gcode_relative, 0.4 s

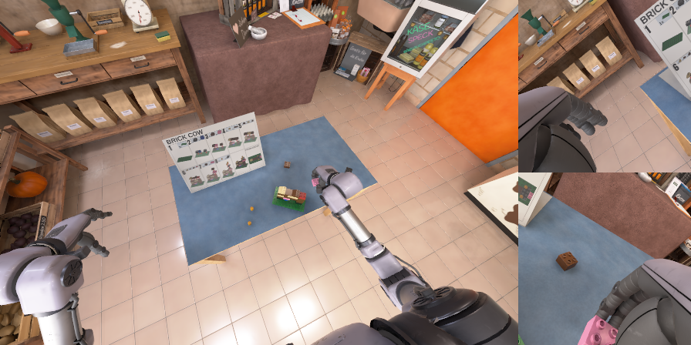R 426 -402 115, 1 0 -100, 96 -26 1, 25, tips 14 28 124, 22 68 126, 5 68 125, -12 42 56, -28 39 51. L 470 364 307, 0 0 -100, -100 0 0, 96, tips 15 12 123, 26 -105 124, 5 -106 125, -16 -106 122, -40 -102 103. Base. Head -23 62. Camera 219 -25 842, 43 -18 -88, -39 -92 0

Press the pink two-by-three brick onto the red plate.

T1 G91 G1 X-14.3 Y59.3 Z6.9 A0.0 B-0.1 C-18.6 S10.5
